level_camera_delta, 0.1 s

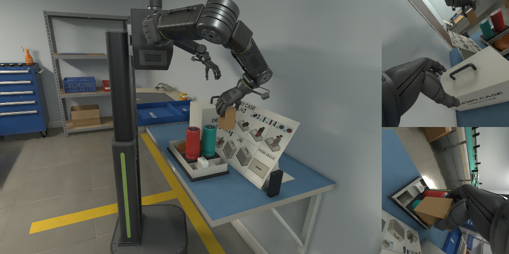R 157 279 904, -6 85 53, -92 17 -36, 46, tips 13 7 104, 18 66 105, 3 66 105, -11 65 102, -24 63 92. L 139 236 1486, 12 98 -16, -60 20 77, 72, tips 13 3 104, 17 -81 105, 3 -81 105, -10 -82 102, -23 -82 89. Base. Camera 1357, 1 36 93, 100 -3 0

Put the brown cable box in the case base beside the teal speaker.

R488567496498498501485t499515499i500491499m500495499r500498500l500499500 L500500500500500500501t500500500i500500500m500500500r500500500l500500500 B500500500
